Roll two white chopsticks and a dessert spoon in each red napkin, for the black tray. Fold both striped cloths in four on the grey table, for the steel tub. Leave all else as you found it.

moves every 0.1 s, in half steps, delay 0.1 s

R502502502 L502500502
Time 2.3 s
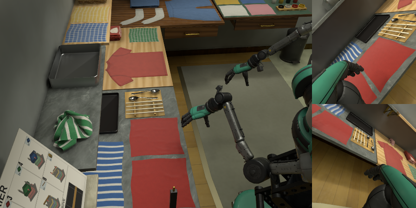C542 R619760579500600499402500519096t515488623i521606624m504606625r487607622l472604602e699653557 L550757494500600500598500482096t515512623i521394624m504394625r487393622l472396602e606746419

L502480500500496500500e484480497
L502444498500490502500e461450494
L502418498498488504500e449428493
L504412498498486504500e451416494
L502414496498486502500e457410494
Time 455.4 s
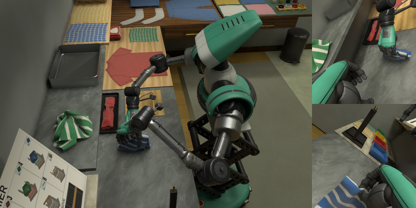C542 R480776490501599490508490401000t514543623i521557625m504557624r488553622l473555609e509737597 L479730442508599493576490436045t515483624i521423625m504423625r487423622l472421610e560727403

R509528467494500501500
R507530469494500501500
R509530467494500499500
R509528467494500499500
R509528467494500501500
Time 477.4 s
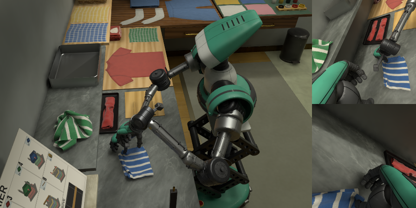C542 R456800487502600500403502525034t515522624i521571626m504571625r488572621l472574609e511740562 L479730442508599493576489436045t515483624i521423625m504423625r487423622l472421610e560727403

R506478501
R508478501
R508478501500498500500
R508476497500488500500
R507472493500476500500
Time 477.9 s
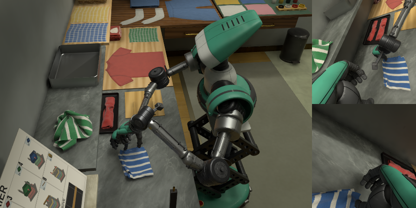C542 R457794486502600500402502522034t515522624i521571626m504571625r488572621l472574609e509737564 L479730441508599493576490436045t515483624i521423625m504423625r487423622l472421610e560727403

R509470491500470500500
R509468491500468500500
R509468491500468500500
R509472493500470500500
R506482497500482500500
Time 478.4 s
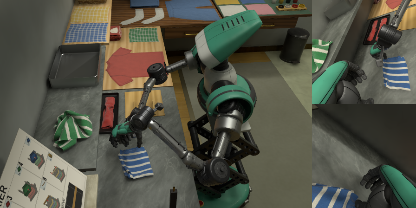C542 R459786484502600501400502496034t515522624i521571626m504571625r488572621l472574609e507735569 L479730442508599493576490436045t515483624i521423625m504423625r487423622l472421610e560727403

R504494500
hold
hold
hold
R506510479500492500500t500499500i500501500m500501500r500501500l500501500e504498478
R510520459500482500500t500498500i500502500m500502500r500502500l500502500e507500463
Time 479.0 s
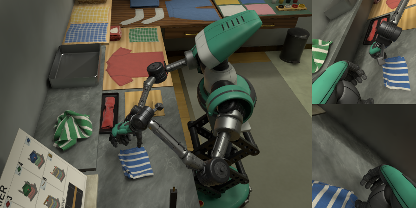C542 R459785484502600501400502491034t515522624i521571626m504571625r488572621l472574609e506734570 L479730442508599493576490436045t515483624i521423625m504423625r487423622l472421610e560727403

R513524449500480500500e512504455
R513526449500480500500t500498500i500502500m500502500r500502500l500502500e516508454
R514524451500480500500r500502500e516508452
R512526455498482500500m500501500e516508454
R508528473498488500500
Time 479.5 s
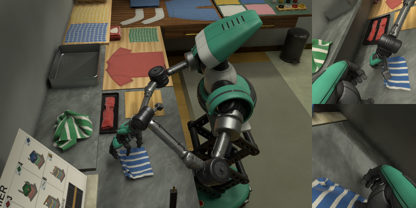C542 R461791470503600502404503473039t515520624i521574626m504574625r487575622l472576609e509734561 L479730441508599493576489436045t515483624i521423625m504423625r487423622l472421610e560727403

R505532491
R504536502
R504534504500500500500
R502520504
R504508502
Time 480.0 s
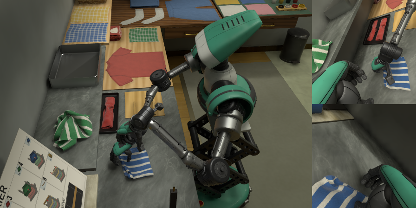C542 R462799467503600502405503469039t515520624i521574626m504574625r487575622l472576609e511737557 L479730442508599493576490436045t515483624i521423625m504423625r487423622l472421610e560727403

hold
hold
R504508500
R506516497
R508518497
R508516495
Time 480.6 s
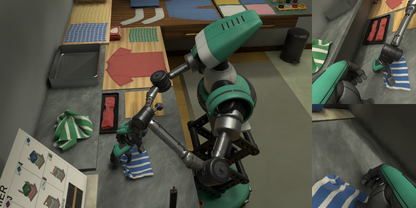C542 R462801467503600502405503469039t515520624i521574626m504574625r487575622l472576609e512739556 L479730442508599493576490436045t515483624i521423625m504423625r487423622l472421610e560727403

R506510497
hold
hold
R504502504
R504504504
R504506502
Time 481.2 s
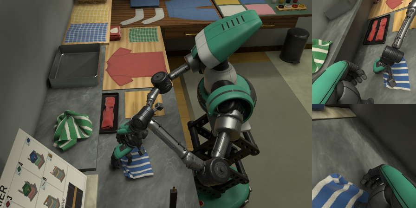C542 R462804466503600501405503469039t515520624i521574626m504574625r487575622l472576609e513740555 L479730442508599493576490436045t515483624i521423625m504423625r487423622l472421610e560727403

R504508502
R504508502
R504510504
hold
R504508504i500501500
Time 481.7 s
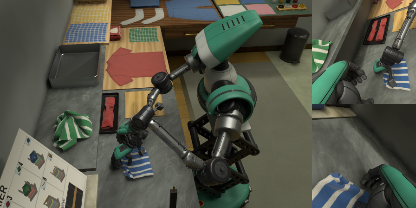C542 R462804466503600501405503469039t514520624i521574625m504574625r487575622l472576609e513740555 L479730442508599493576490436045t515483624i521423625m504423625r487423622l472421610e560727403

Rt501499500
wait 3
Ri499501500
Rt502499501
Rt501502500i500498500m500498500r500498500l500498500
Rt501503500m500499500r500494500l500494500
R506508503t501508499i500495500m500497500r500493500
R508508503t501513498i500493499m500497499
Rt501510498r500497500l500498500
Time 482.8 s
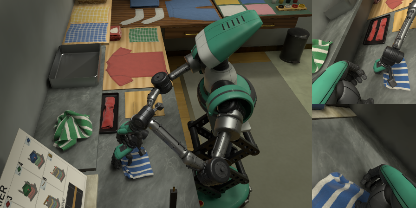C542 R463804466503600501405503469035t515523624i521573625m504572625r487569622l472571609e513740555 L479730442508599493576490436045t515483624i521423625m504423625r487423622l472421610e560727403

R507506505t501511498i500493499m500496499r500497500l500497500
R507506505t501509498i500494499m500496499r500497500l500497500
R507506505l500497500
R508506503t500506499i500495499m500497500r500497500l500497500
R508508503m500497500l500497500
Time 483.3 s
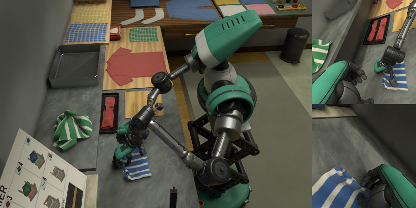C542 R463805467503600501405503469015t516536621i521565624m504567624r488565621l472567609e513740556 L479730442508599493576490436045t515483624i521423625m504423625r487423622l472421610e560727403

R508508503t500503499i500495499m500497500r500497500
R509508505t500503499i500495499m500497500l500498500
R509506505r500498500l500498500
R508508503t500503500m500498500r500498500
R508508503i500497500m500498500l500498500
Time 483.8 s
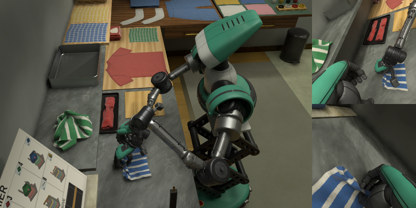C542 R464805467502600501405503469008t516540621i521561624m504563624r488562622l473563609e513741556 L479730442508599493576490436045t515483624i521423625m504423625r487423622l472421610e560727403

R511508505i500497500r500498500
Rt501502500i500496500m500498500l500498500
Rt501502500m500498500r500498500l500498500
Rt501503500i500495499m500497500r500498500l500498500
Ri500495499r500498500l500498500
Rt500503499i500495499r500498500l500498500
Rt500502499m500498499r500497500l500498500
Rt500502500l500498500
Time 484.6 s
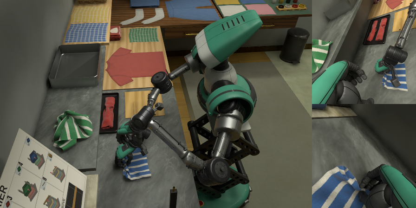C542 R465805467502600501405502469003t516542621i521560624m504560624r488557622l473559609e513741557 L479730442508599493576490436045t515483624i521423625m504423625r487423622l472421610e560727403

Rt501506498i499493498m500497499
Rt501507498m500497499
Ri499493498
Rt501507498i500492498m500497500
Rr500499500l500499500
R506510503t501507497
Rt501508497i499491498m500496499r500498500l500498500
R506508503
R508502503i499491497
R508494503t501509497i500491497m501496499r500498500l500499500
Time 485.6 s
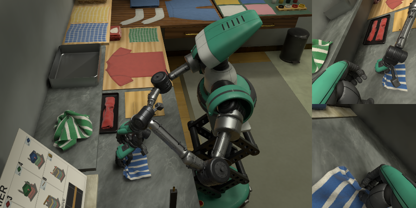C542 R465805467502600501405503469000t516543622i521558625m504557625r488554622l473556609e513741557 L479730442508599493576490436045t515483624i521423625m504423625r487423622l472421610e560727403

R506484503
R504478504l500499500
R506478501t501510496i499491497
R506480501l500499500
R506480501r500499500
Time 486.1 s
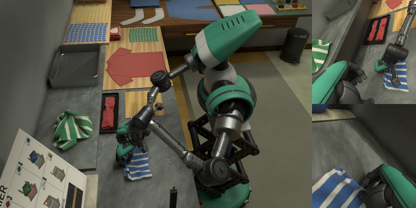C542 R466800467503600501405503469000t516543622i521558625m504557625r487553622l473555609e512740558 L479730442508599493576490436045t515483624i521423625m504423625r487423622l472421610e560727403

R504480502
Rm500496498
hold
R504500502
hold
R504498502
R506492503498500502500
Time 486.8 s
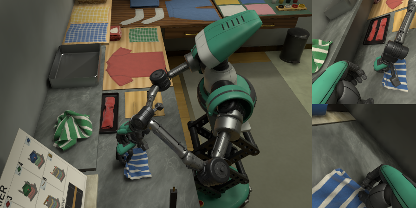C542 R466797467503600501405503469000t516543622i521558625m504557625r487552622l473554609e511739559 L479730442508599493576490436045t515483624i521423625m504423625r487423622l472421610e560727403

R511484505
R512480505
R514480505
R514480505
R512480505
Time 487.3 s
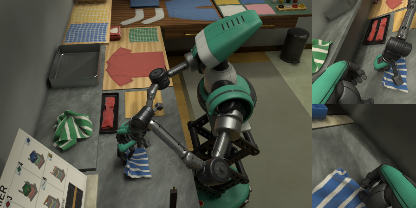C542 R469792468502600500405502469000t516543622i521558625m504557625r487552622l473554609e510737561 L479730442508599493576490436045t515483624i521423625m504423625r487423622l472421610e560727403

R512482505500500502500
R512482505e496488498
R512480503
R512480503
hold
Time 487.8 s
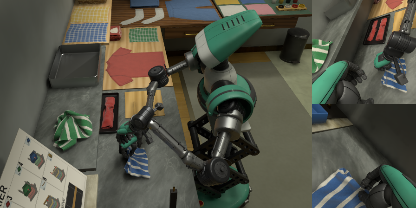C542 R471787469501600500405501469000t516543622i521558625m504557625r487552622l473554609e509735563 L479730442508599493576490436045t515483624i521423625m504423625r487423622l472421610e560727403

R504496502
R502500502
hold
hold
R509490505500500502500
R513480509
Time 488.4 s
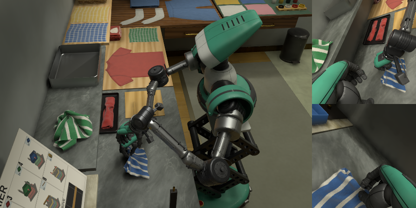C542 R471786469501600500405501469000t516543622i521558625m504557625r487552622l473554609e508735563 L479730442508599493576490436045t515483624i521423625m504423625r487423622l472421610e560727403

R515476511498500504500
R515476511
R515474511
R515474511500500502500
R515476511500500504500
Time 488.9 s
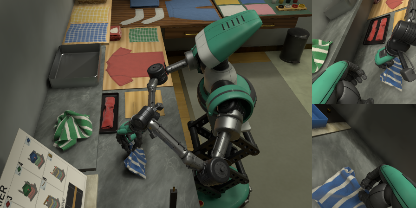C542 R474780472499600500405499469000t516543622i521558625m504557625r487552622l473554609e507733566 L479730442508599493576490436045t515483624i521423625m504423625r487423622l472421610e560727403

R515478511
R515478511498500502500
R515478509498500502500
R511486505
hold
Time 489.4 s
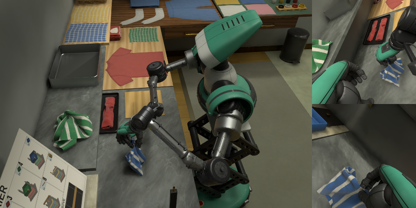C542 R477773474496600499405496469000t516543622i521558625m504557625r487552622l473554609e506732569 L479730442508599493576490436045t515483624i521423625m504423625r487423622l472421610e560727403

hold
R502500502
hold
hold
hold
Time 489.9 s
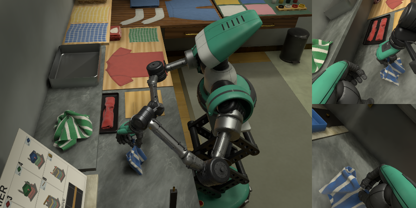C542 R478773474496600499405496469000t516543622i521558625m504557625r487552622l473554609e506732570 L479730442508599493576490436045t515483624i521423625m504423625r487423622l472421610e560727403

hold
hold
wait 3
R504498500 L504498500
R504490500e508502495 L504490500e479498512
R504476500500500502500e516502495 L506478499e479486514
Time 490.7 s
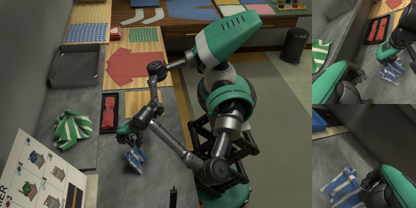C542 R478772474496600499405496469000t516543622i521558625m504557625r487552622l473554609e506732569 L479730441508599493576489436045t515483624i521423625m504423625r487423622l472421610e559727403

R504466502e522494494 L506466501e481474516
R504460502e524486494 L506458501e480468518
R504452502e523478492 L506450501e478464518
R504448502e521474492 L504448500e476462518
R502454502e517470492 L504454500e480462518
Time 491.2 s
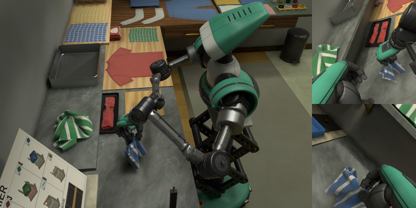C542 R478761474495600499405495469000t516543622i521558625m504557625r487552622l473554609e511729568 L479718442508599493576490436045t515483624i521423625m504423625r487423622l472421610e559718405

R502460502e518468494 L502460500e483464516
R502462500e517468492 L504462500e483462516
R504460500e515466493 L504460500e483462516
R504462502e515466493 L504462500e483464516
R502460502e513466493 L504462500e483462516
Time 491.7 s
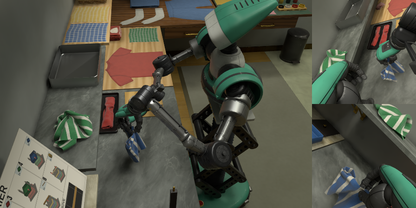C542 R478749474495600499405495469000t516543622i521558625m504557625r487552622l473554609e515720567 L479706441508599493576490436045t515483624i521423625m504423625r487423622l472421610e559707407

R502460502e513466493 L504460500e481462516
R504464502e513466493 L502462502e481464516
R504462502e513464493 L502462502e483462516
R504458500e513462491 L504460500e483460516
R504458500e513462489 L504458500e481458516
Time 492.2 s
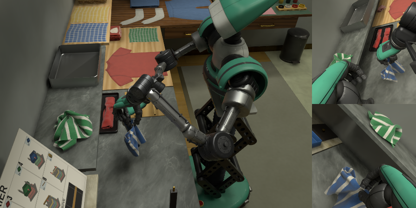C542 R478736474495600499405495469000t516543622i521558625m504557625r487552622l473554609e520710566 L479694442508599493576489436045t515483624i521423625m504423625r487423622l472421610e559694408

R504460502e513464489 L504458500e481458516
R502460502e513464489 L504460500e481458516
R502458502e513464489 L504460500e481460516
R502460502500500500500e513466487 L504460502e481460516
R504468502e515470487 L504466502e481462514
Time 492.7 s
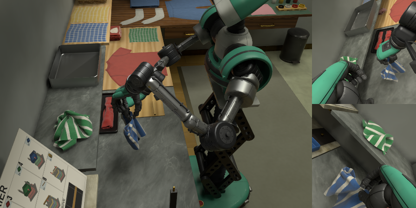C542 R477726474495600499405495469000t516543622i521558625m504557625r487552622l473554609e523703565 L479684441508599493576489436045t515483624i521423625m504423625r487423622l472421610e559685409

R504476500e515476487 L504476500e483470514
R504488500e513490487 L504488500
Re507500489
hold
hold
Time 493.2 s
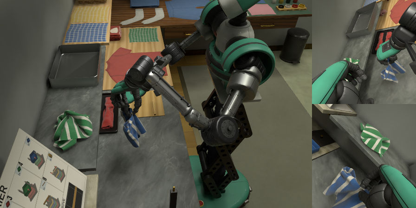C542 R477722474496600499405495469000t516543622i521558625m504557625r487552622l473554609e527700563 L479679442508599493576489436045t515483624i521423625m504423625r487423622l472421610e560678409

hold
R504498502
hold
hold
hold
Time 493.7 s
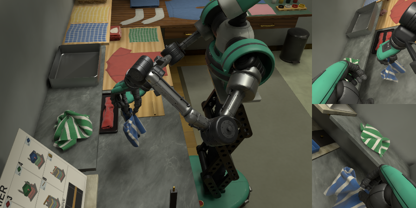C542 R478722474495600498405495469000t516543622i521558625m504557625r487552622l473554609e526700563 L479679442508599493576489436045t515483624i521423625m504423625r487423622l472421610e560679409

hold
hold
hold
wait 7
R503486528500502502500e484486524
R501472554498504504500e476484548
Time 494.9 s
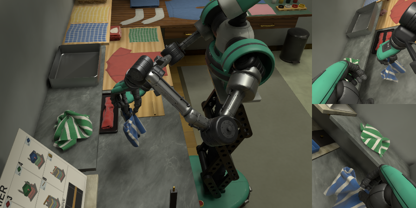C542 R477722474495600499405495469000t516543622i521558625m504557625r487552622l473554609e526700563 L479679441508599493576489436045t515483624i521423625m504423625r487423622l472421610e560679409

R498466566499504506500e481490556
R500468566499504506500e490496549
R500468566501504506500
R502468564501504506500
R502468562499504506500
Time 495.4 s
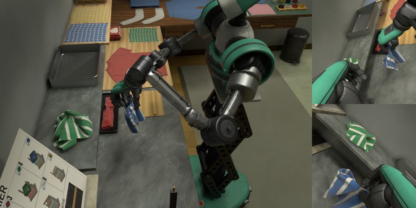C542 R476713492490599497404489473000t516543622i521558625m504557625r487552622l473554609e523699580 L479679442508599493576489436045t515483624i521423625m504423625r487423622l472421610e560679409

R500468562499504506500
R498468564501504506500
R500470564500504504500
R500470564498504504500
R500468564499504506500e503490550
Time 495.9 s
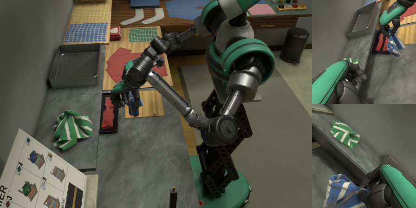C542 R475705507485599497404484476000t516543622i521558625m504557625r487552622l473554609e524699590 L479679441508599493576489436045t515483624i521423625m504423625r487423622l472421610e560679409

R502468562499504506500e502486548
R500468562499504506500
R490472563501504506500
R480474564501504506500
R476474562499506506500
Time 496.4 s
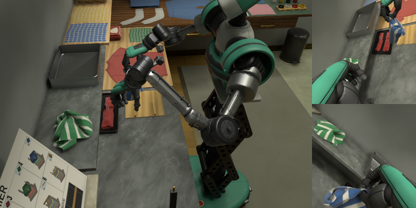C542 R473696525479598496404478480000t516543622i521558625m504556625r487552622l473554609e527697607 L479679442508599493576489436045t515483624i521423625m504423625r487423622l472421610e560679409

R474474563499506506500
R476476564500506504500
R476476564501506506500
R476474562501506506500
R476474562499506506500
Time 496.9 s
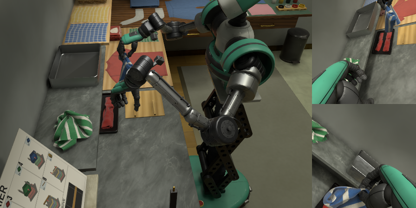C542 R465689542473596496405473486000t516543622i521558625m504556625r487552622l473554609e531694618 L479679442508599493576489436045t515483624i521423625m504423625r487423622l472421610e560679409

R476474564499506506500
R475476560499506506500
R472484543
R466494523
R463498513
